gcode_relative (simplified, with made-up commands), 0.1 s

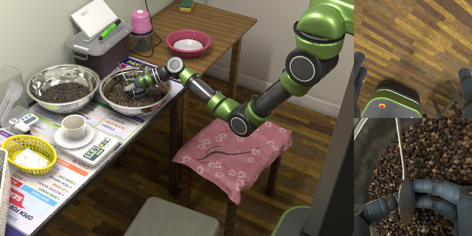R 78 -902 777, 12 -61 -78, -83 37 -42, 0, tips 0 -7 127, 12 7 130, -12 6 129. L 718 221 646, 3 -1 -100, 45 -89 2, 126, tips 0 75 145, 12 -74 147, -12 -74 147. Camera 1275 26 1881, -67 -40 -63, -52 85 1

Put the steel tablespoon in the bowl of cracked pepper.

T1 G91 G1 X-1.8 Y1.3 Z0.6 A0.9 B0.1 C0.0 S27.7
T1 M100 (thumb) 0.0 -10.1 1.0
T1 M100 (index) 0.0 12.1 1.0
T1 M100 (middle) 0.0 8.0 0.0
